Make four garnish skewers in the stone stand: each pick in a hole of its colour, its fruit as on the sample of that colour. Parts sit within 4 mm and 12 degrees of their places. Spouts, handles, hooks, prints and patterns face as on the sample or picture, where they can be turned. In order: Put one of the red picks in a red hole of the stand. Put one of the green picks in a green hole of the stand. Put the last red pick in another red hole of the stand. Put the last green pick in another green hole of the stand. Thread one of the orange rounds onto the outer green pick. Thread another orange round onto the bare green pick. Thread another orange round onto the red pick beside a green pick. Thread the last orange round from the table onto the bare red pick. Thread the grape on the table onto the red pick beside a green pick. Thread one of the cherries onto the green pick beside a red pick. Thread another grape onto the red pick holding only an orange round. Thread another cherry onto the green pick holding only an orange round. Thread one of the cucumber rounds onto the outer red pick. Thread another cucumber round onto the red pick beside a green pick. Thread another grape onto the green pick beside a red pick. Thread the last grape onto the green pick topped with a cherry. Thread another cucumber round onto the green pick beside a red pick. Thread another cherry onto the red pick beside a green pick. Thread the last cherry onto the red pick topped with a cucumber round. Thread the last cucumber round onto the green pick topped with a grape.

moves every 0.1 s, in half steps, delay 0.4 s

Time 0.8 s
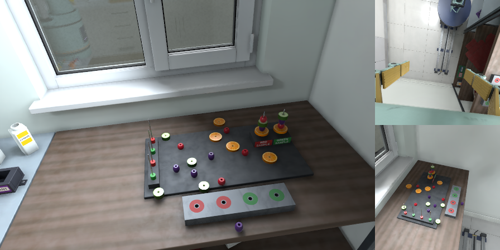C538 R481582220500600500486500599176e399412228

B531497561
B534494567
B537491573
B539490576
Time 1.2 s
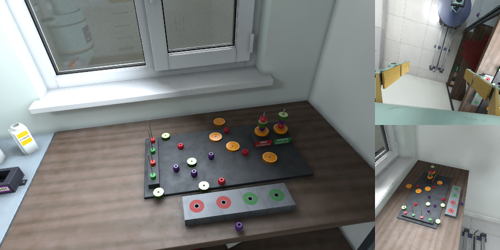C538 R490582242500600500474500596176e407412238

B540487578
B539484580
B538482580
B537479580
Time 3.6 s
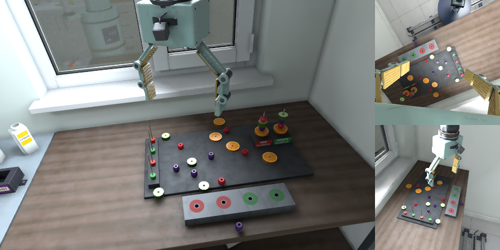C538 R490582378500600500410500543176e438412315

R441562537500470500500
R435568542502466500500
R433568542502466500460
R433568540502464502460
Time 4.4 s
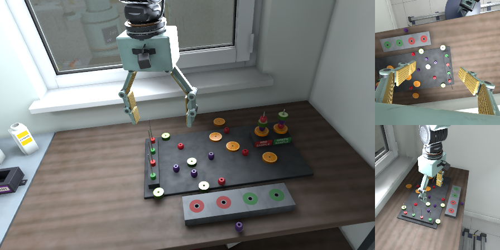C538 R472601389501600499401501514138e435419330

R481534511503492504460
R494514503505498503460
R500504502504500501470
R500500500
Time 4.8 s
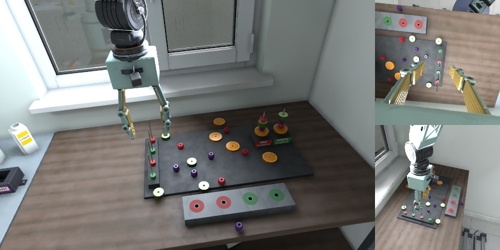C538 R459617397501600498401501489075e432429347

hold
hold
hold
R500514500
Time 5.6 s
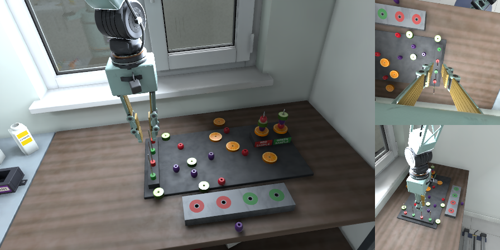C538 R458619398500600500401500488030e433430347

R500582500
R500566498
R500546500
R500528500
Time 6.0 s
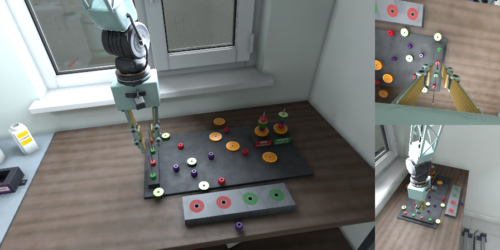C538 R458633398500600500401500489030e437438355

R500516500
R500508500
hold
hold
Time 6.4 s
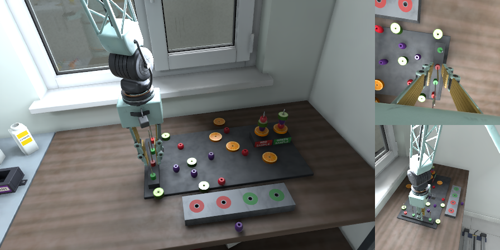C538 R458646398500600500401500489030e441449364

R500500500500500500482
hold
hold
hold
hold
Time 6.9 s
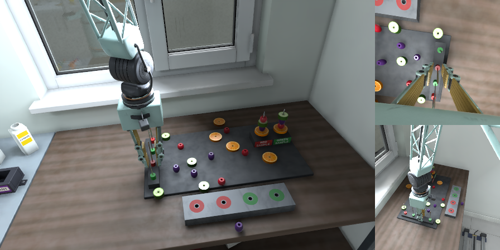C538 R458648398500600500401500489030e442451365

hold
R500500500500500500495
hold
hold
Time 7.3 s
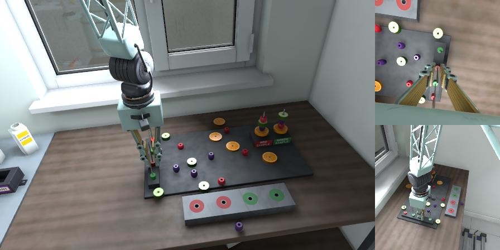C538 R458648398500600500401500489017e442451365

R500486500
R500470500
R500442498
R500422500
R500406500
R502404498
R512412486
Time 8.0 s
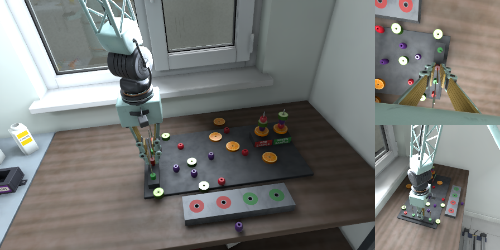C538 R458643398500600501401500488017e441448363

R528428470
R545474449
R557518435
R565542432
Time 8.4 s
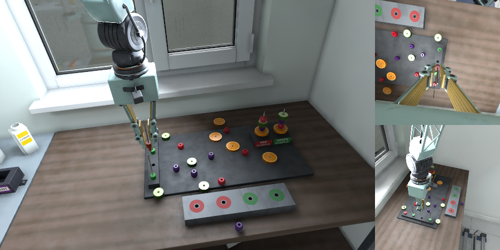C538 R459621396501600501401501488017e434431348

R563544428
R561542429
R559544431
R559544431
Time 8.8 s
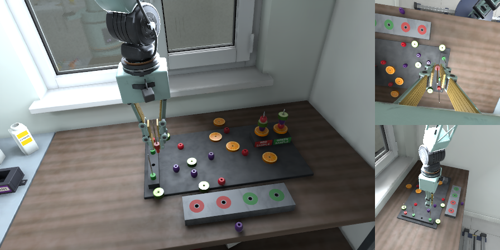C538 R468620386499600501401499488017e440428341

R559544433
R557544435
R550542442
R535536461
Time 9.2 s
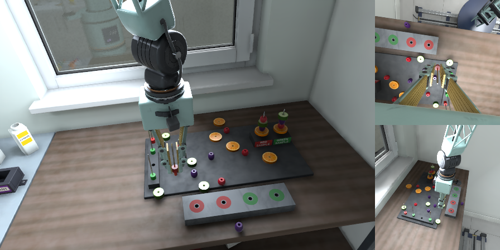C538 R483630369499600501401499488017e458435337

R517526479
R505514493
hold
R500500500
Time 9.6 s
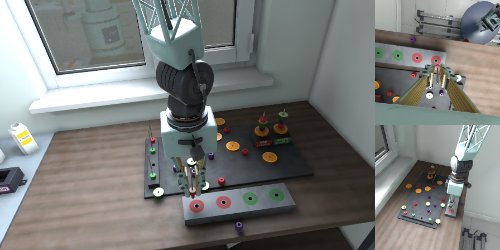C538 R493638357499600501401499489017e469440334

hold
hold
hold
R500508500
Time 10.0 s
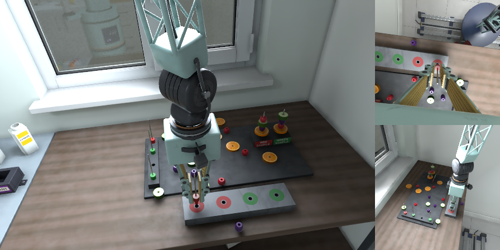C538 R494641356500600500401500489017e472442334

R500518500
R500528500
R500530500
R500526500
R500518500
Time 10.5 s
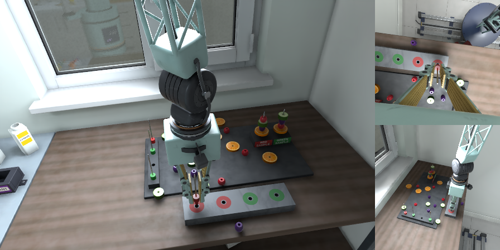C538 R494642356500600500401500489017e473444335

R500510500
hold
hold
R500500500500500500511
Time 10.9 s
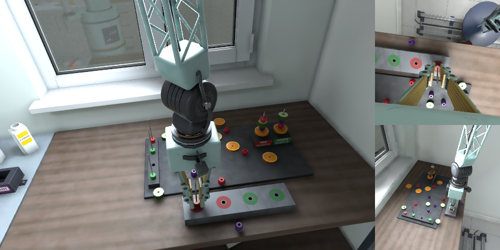C538 R495648356500600500401500489017e476448338

hold
hold
hold
hold
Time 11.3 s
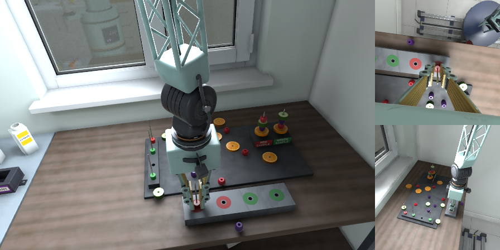C538 R495649356500600500401500489017e476449338

hold
R500490500
R500468500
R498438498
R500410500
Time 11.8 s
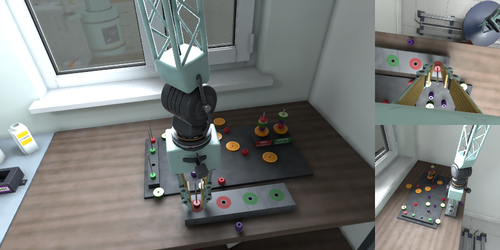C538 R495649356500600500401500488028e476449338

R500394500
R500390500
R489396510
R469410527
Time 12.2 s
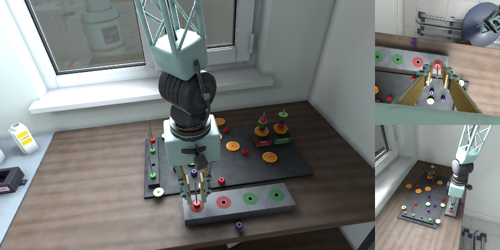C538 R494636356501600501401501488028e469438332

R446440544
R426480559
R415508567
R411518569
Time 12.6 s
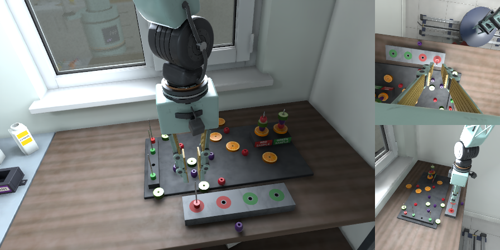C538 R492614358501600501401501489028e455423321

R413518567
R416520564
R433524552
R460526532
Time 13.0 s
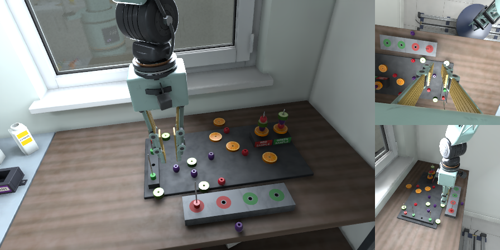C538 R474612371501600499401501489028e443422330

R482522515
R493512505
hold
hold
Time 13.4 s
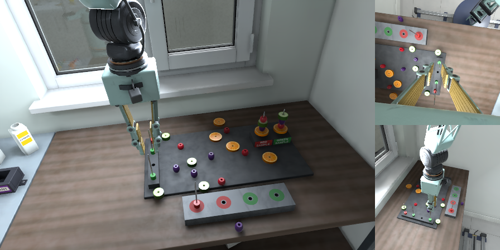C538 R461616382502600499401502488028e436424338

hold
R500516500
R500534500
R500560500
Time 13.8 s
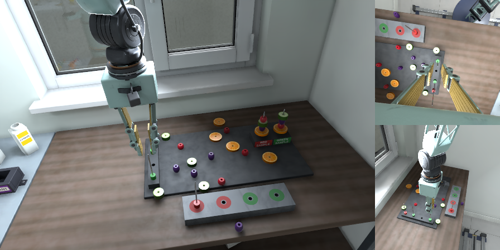C538 R460618383500600500401500489028e436426341

R498578500
R500588500
R500584500
R500564498
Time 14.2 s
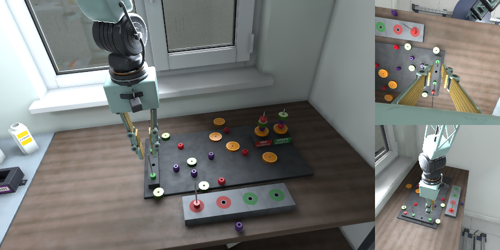C538 R460624383500600500401500488028e437429343

R500544500
R500528500
R500516500
R498508500
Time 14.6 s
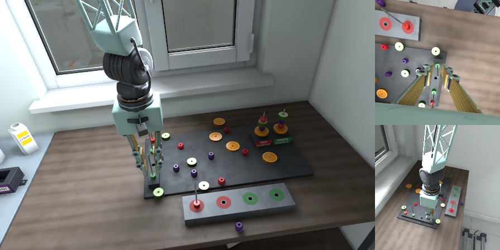C538 R460643383500600500401500488028e445444357

hold
R500500500
R502500500500500500484
hold
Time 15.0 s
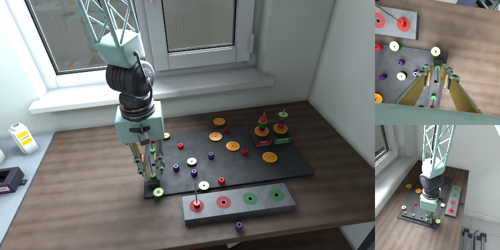C538 R460648383500600500401500489028e447448360

R500500500
hold
hold
hold
hold
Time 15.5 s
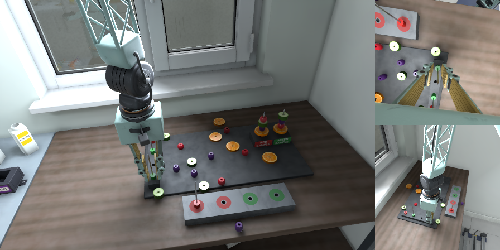C538 R460648383500600500401500489018e447448360

hold
R500486500
R500470500
R500444498
R508428499
R539436488
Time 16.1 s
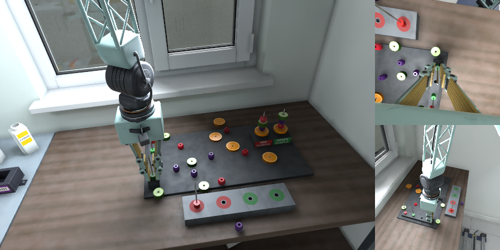C538 R460647383500600500401500489017e446447359

R574462479
R595488472
R599502470
R599508470
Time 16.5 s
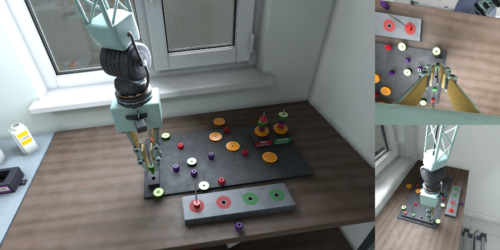C538 R463633382501600501401501488017e444437350

R599512470
R599512470
R599514470
R598514468
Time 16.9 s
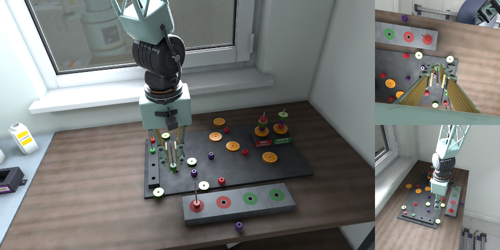C538 R481632377498600501401498488017e454437343

R599514470
R599514472
R597516470
R593516471
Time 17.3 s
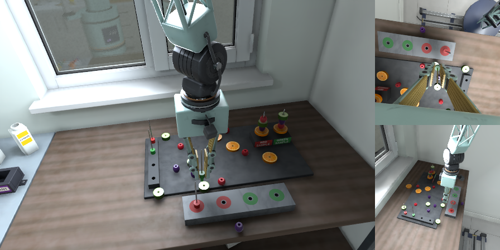C538 R502634370498600500401498488017e468441337

R583518474
R558520482
R533518491
R514510496
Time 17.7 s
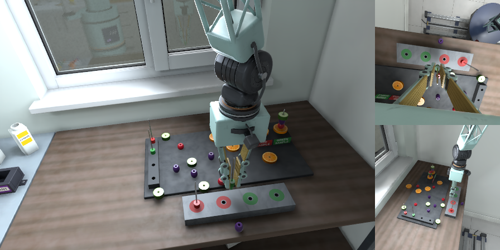C538 R526638363498600500401498488017e484448329

hold
hold
hold
R500510500
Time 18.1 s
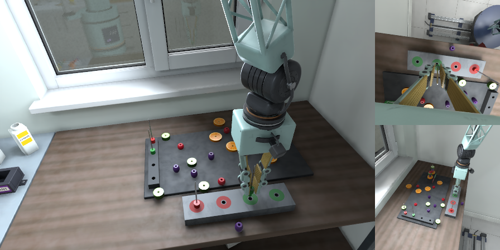C538 R534641360499600500401499489017e489452327

R500520500
R502528500
R502528500
R500524500
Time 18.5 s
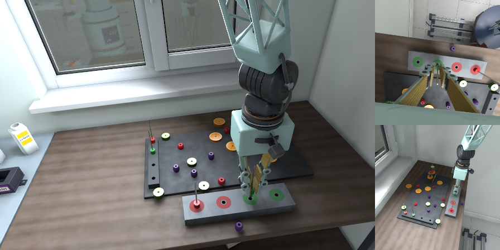C538 R534641360500600500401500488017e489452327

R500520500
R500510500
hold
hold
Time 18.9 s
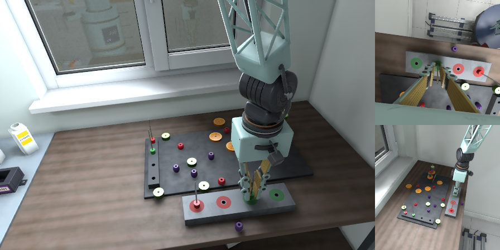C538 R534648360500600500401500489017e492457329

R500500500500500500511
hold
hold
hold
hold
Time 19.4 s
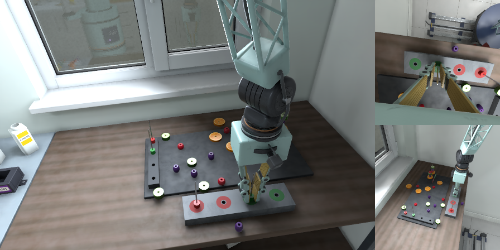C538 R534649360500600500401500489017e493458330

hold
R500496500
R500478500
R500456500
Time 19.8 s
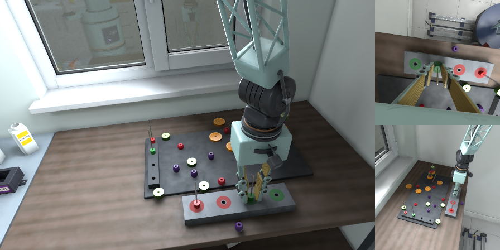C538 R534649360500600500401500489028e493458330

R500424500
R500402500
R498390500
R496392503
R482402517
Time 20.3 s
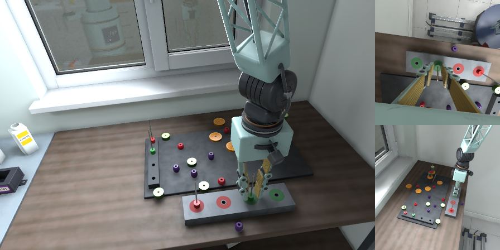C538 R534644360500600500401500489028e490454328

R462416534
R437452553
R420486566
R415506573
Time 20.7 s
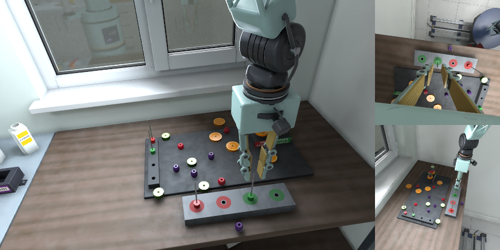C538 R534621361501600501401501488028e480439321

R413506573
R413506571
R413508573
R415508573
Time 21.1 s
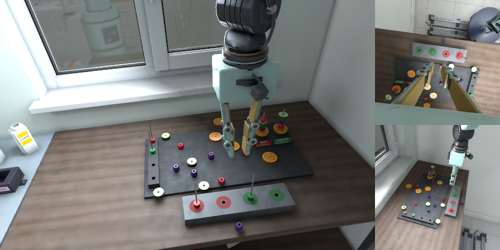C538 R519610373501600500401501489028e465431326

R413508571
R413508571
R413508571
R415508573
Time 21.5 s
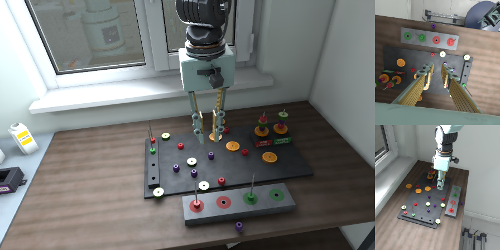C538 R501611388501600499401501489028e454432336

R415508573
R413508571
R413508571
R419510568
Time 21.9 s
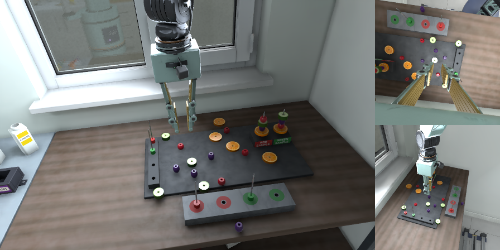C538 R482613404501600499401501489028e443433346

R426514561
R448520544
R473522522
R491516507
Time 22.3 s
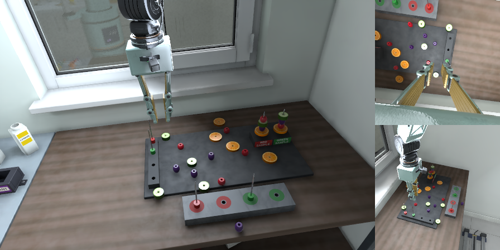C538 R466614418501600499401501489028e434436354

R498506502
hold
hold
hold
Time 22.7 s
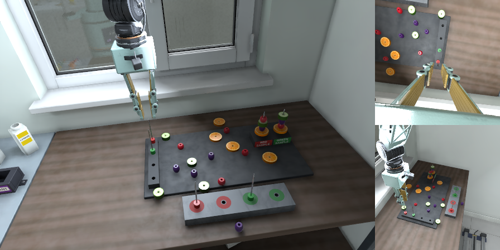C538 R454618427501600499401501488028e427440361

hold
hold
R500500498
hold
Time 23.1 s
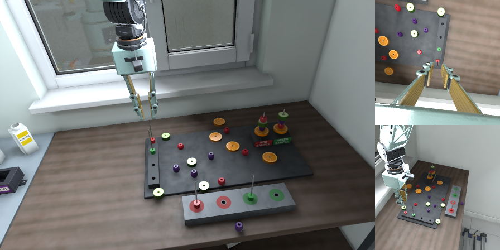C538 R454619428500600500401500488028e428440361

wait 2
R502516500
R502534502
R500560502
R498578500
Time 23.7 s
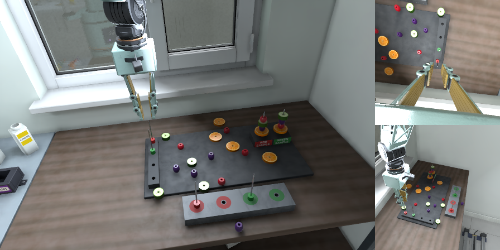C538 R454619427500600500401500489028e428440361

R500588500
R500584500
R500564498
R500544500
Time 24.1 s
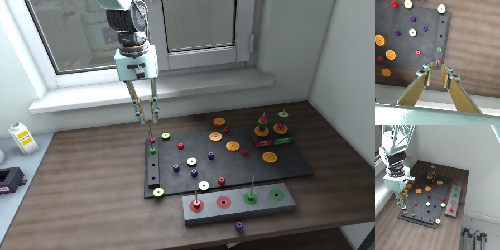C538 R454628427500600500401500489028e431447367

R500528500
R500516500
R500508498
hold
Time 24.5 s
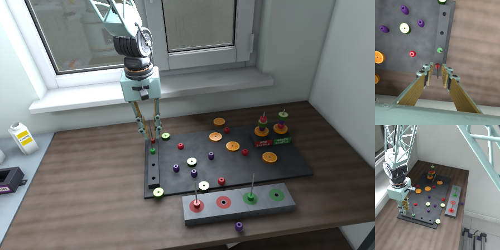C538 R454645427500600499401500489028e434458375

R500500500
R500498500500500500484
hold
hold
